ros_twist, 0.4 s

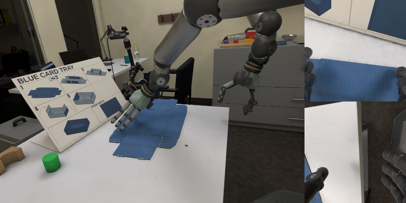R 358 -36 806, 35 2 -94, -94 -5 -35, 86, tips 0 -53 145, 23 51 147, 0 51 147, -23 51 147. L 779 125 777, 68 18 -71, 20 -98 -6, 126, tips 0 76 145, 23 -74 147, 0 -74 147, -23 -74 147. Base. Camera 344 723 1127, 41 -83 -37, -91 -41 -9

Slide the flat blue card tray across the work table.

right_twist: {linear: {x: -0.006, y: -0.002, z: -0.029}, angular: {x: 0.00, y: -0.04, z: 0.00}}
right_gripper: {position: 0.087}
right_thumb: {thumb_x: 0.000, thumb_y: 0.000, thumb_z: 0.000}
right_index: {index_x: 0.000, index_y: 0.000, index_z: 0.000}
right_middle: {middle_x: 0.000, middle_y: 0.000, middle_z: 0.000}
right_ring: {ring_x: 0.000, ring_y: 0.000, ring_z: 0.000}
left_twist: {linear: {x: -0.020, y: -0.006, z: -0.049}, angular: {x: 0.01, y: 0.04, z: -0.02}}
left_gripper: {position: 0.126}
left_thumb: {thumb_x: 0.000, thumb_y: 0.000, thumb_z: 0.000}
left_index: {index_x: 0.000, index_y: 0.000, index_z: 0.000}
left_middle: {middle_x: 0.000, middle_y: 0.000, middle_z: 0.000}
left_ring: {ring_x: 0.000, ring_y: 0.000, ring_z: 0.000}
cmd_vel: {linear: {x: 0.000, y: -0.001}, angular: {z: -0.002}}
